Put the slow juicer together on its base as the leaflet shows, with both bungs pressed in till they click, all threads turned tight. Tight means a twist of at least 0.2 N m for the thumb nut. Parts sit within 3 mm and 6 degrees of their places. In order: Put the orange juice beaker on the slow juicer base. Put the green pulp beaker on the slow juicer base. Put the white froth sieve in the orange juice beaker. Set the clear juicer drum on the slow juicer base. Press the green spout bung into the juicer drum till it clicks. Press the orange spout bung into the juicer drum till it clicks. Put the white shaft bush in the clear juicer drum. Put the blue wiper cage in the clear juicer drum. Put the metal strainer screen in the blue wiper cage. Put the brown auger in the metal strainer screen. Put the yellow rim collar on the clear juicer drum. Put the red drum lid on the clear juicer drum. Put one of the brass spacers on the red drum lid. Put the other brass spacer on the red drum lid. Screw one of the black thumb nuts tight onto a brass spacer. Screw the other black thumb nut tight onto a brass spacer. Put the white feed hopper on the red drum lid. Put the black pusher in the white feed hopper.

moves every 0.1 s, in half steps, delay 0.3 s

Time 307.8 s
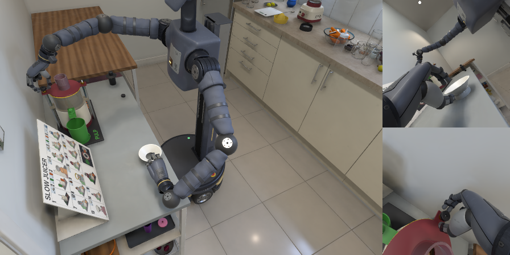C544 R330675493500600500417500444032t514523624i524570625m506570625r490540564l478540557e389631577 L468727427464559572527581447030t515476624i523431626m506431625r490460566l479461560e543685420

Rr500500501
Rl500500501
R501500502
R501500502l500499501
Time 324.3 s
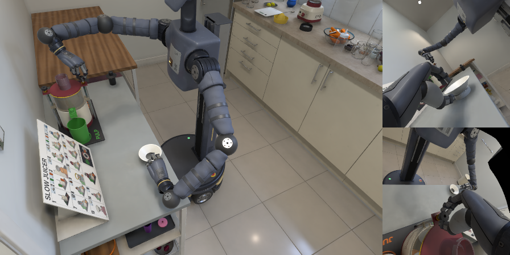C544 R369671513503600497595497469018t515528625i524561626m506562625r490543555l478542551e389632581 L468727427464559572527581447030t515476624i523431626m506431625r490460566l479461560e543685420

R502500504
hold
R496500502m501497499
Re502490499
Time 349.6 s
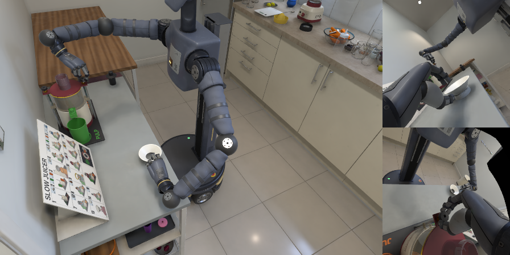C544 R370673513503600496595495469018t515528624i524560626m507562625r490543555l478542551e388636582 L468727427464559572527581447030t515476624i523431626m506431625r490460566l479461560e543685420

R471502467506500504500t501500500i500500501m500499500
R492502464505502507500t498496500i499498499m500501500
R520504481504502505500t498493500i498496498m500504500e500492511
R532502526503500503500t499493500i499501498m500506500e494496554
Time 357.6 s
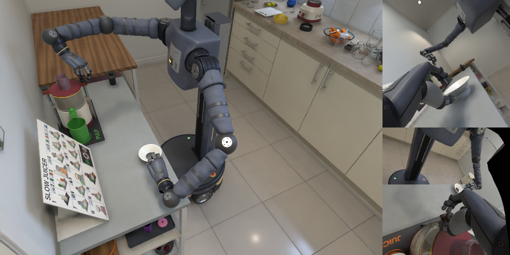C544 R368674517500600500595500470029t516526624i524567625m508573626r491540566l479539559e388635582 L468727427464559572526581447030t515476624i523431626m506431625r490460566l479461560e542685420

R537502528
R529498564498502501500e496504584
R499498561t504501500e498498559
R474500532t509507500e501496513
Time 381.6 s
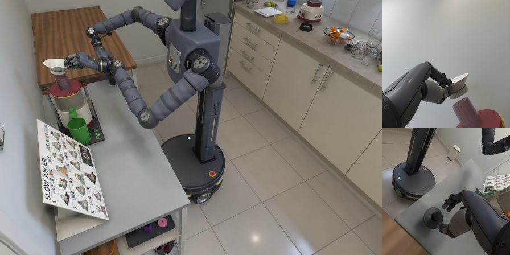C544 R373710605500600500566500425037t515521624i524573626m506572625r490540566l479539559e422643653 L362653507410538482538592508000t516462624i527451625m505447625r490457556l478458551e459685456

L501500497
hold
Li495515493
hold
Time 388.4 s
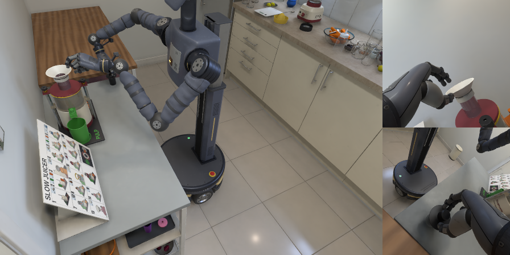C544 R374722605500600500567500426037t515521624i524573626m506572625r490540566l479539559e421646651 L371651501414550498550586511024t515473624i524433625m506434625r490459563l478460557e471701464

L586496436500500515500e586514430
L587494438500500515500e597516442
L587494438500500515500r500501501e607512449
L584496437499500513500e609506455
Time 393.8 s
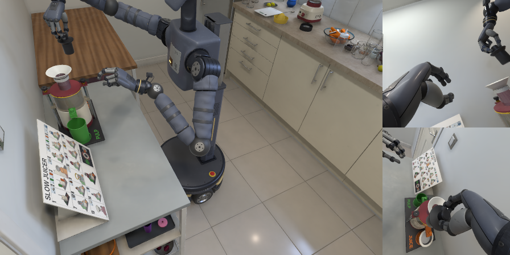C544 R357625518501600500476500403020t515528624i524563625m506563625r490543556l478542551e392617600 L412647472404527498527596510024t515473624i523433625m506434625r490460566l479461560e517702433

R485512469e497506471
hold
R498500501498500501500
hold
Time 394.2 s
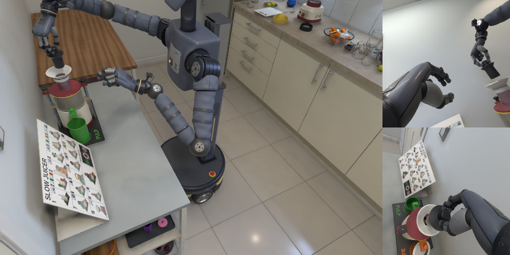C544 R351633504500600500469501405020t515528624i524563625m506563625r490543556l478542551e391618589 L412647472404527498527596510024t515473624i523433625m506434625r490460566l479461560e517702433

hold
R498518501
R496538502
R497548503
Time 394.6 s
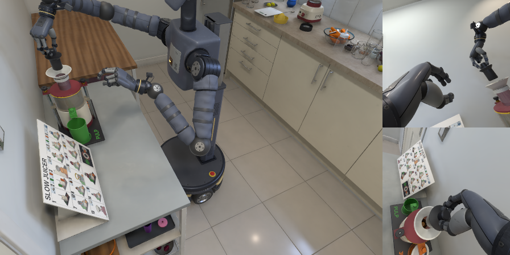C544 R350633503500600500469500405020t515528624i524563625m506563625r490543556l478542551e391618589 L412647473404527498527596510024t515473624i523433625m506434625r490460566l479461560e517702433

R499544503497500499500
R502534499
R502522499
R502510499
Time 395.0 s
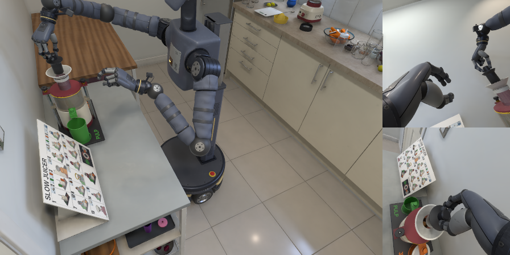C544 R350641503500600499469500405020t515528624i524563625m506563625r490543556l478542551e390623592 L412647473404527498527596510024t515473624i523433625m506434625r490460566l479461560e517702433

hold
hold
R500518500
R500536500t504521493i498487496
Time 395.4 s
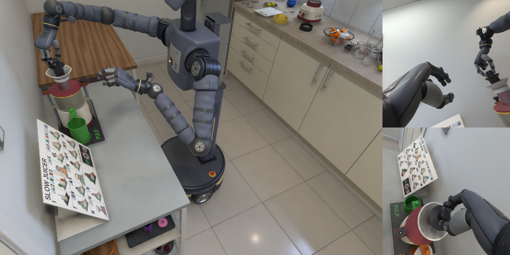C544 R350645503501600499469499405020t515528624i524563625m506563625r490543556l478542551e389625593 L412647473404527498527596510024t515473624i523433625m506434625r490460566l479461560e517702433

R501544502e499514513
R501540502
R501532502
R500522500
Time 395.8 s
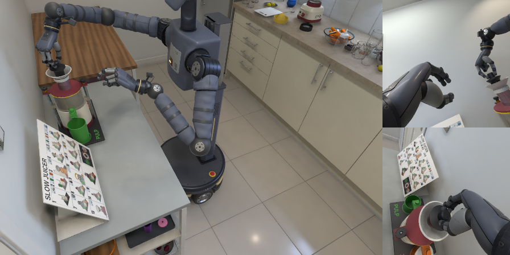C544 R350650503501600499470499405020t515528624i524563626m506563625r490543556l478542551e389628595 L412647473404527498527596510024t515473624i523433625m506434625r490460566l479461560e517702433

R500510500
hold
hold
Rt502516496i498489497m500494498
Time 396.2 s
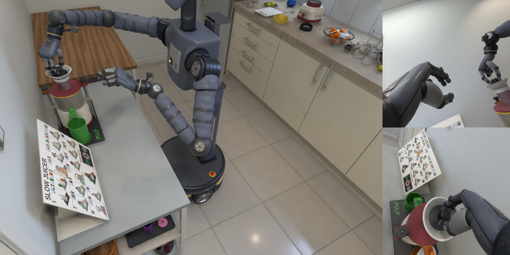C544 R350656503501600498470499405020t516528624i525563626m506563625r490543556l478542551e389630596 L412647473404527498527596510024t515473624i523433625m506434625r490460566l479461560e517702433

Rt501505499i499496499m500498499
Rt500499500i500501500m500501500
R500504500t500498500i500502500m500502500
Rt500497500i500503500m500503500
Rt500496500i500504500m500504500
Rt500494500i500507500m500508500r500498503l501498502
Rt500496500i499506499m500506500r500496505l501497503
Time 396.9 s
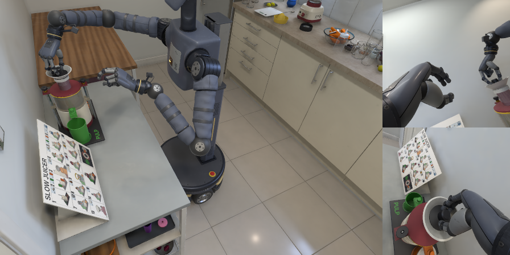C544 R350657503501600499470499405025t515526624i525566626m506565625r490543556l478542551e389630596 L412647473404527498527596510024t515473624i523433625m506434625r490460566l479461560e517702433

Rt500498500r500499505l500499504
Ri499501500r500499503l500499503
R500496500r500500502
R500484500r500500502l500500502
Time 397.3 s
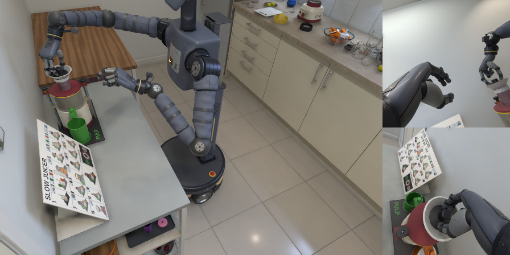C544 R350657503501600499470499405037t515521624i524572625m506572625r490540560l479539554e389630596 L412647473404527498527596510024t515473624i523433625m506434625r490460566l479461560e517702433

R502468499r500500502l501500502
R506458504r500500502
R513456510r500500502l501500502
R529466529r500500502l500500502
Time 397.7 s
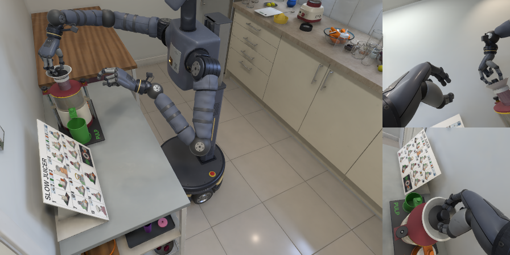C544 R350653504501600499469499405037t515521624i523573626m506572625r490541563l478539557e389629595 L412647473404527498527596510024t515473624i523433625m506434625r490460566l479461560e517702433

R548476547r500500502
R561486564e518494575
R569496569
R572510570
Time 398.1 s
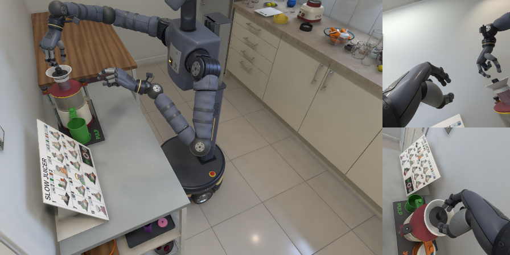C544 R356646509500600499469499405037t515521624i523573626m506572625r490541565l479539559e390627602 L412647472404527498527596510024t515473624i523433625m506434625r490460566l479461560e517702433

R571524568502500499500
R570536564
R569542562
R566540559e543516573
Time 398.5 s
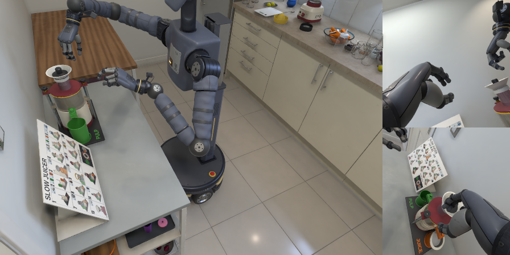C544 R371648525500600499469499405037t515521624i523573626m506572625r490541566l478539559e396629620 L412647473404527498527596510024t515473624i523433625m506434625r490460566l479461560e517703433

R560530555e545508566
R546520544
R531512528
R514506514
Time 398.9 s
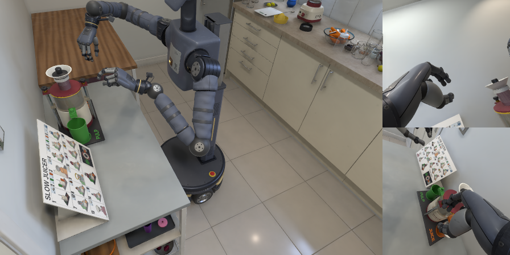C544 R385656538500600499469499405037t515521624i523573626m506572625r490541566l479539559e405632636 L412647473404527498527596510024t515473624i523433625m506434625r490460566l479461560e517702433

hold
hold
hold
hold
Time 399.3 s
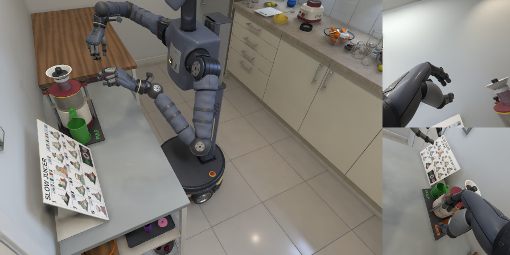C544 R389657542500600499469499405037t515521624i523573626m506572625r490541566l479539559e409633641 L412647473404527498527596510024t515473624i523433625m506434625r490460566l479461560e517702433

hold
hold
hold
hold
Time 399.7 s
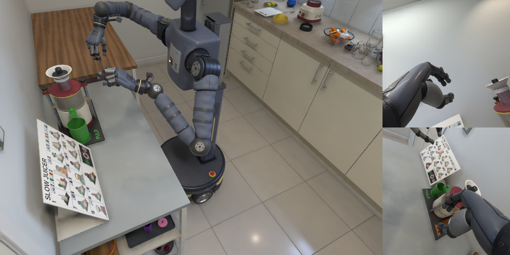C544 R389657542500600499469499405037t515521624i523573626m506572625r490541566l479539559e409633640 L412647473404527498527596510024t515473624i523433625m506434625r490460566l479461560e517702433

hold
hold
hold
hold
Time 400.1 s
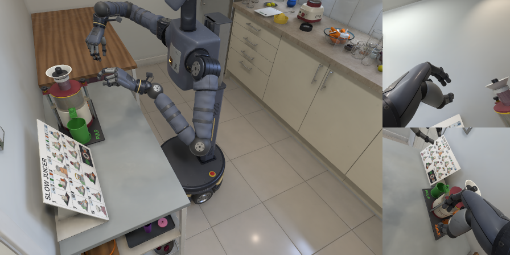C544 R389657542500600499469499405037t515521624i523573626m506572625r490541566l479539559e409633640 L412647473404527498527596510024t515473624i523433625m506434625r490460566l479461560e517702433

done
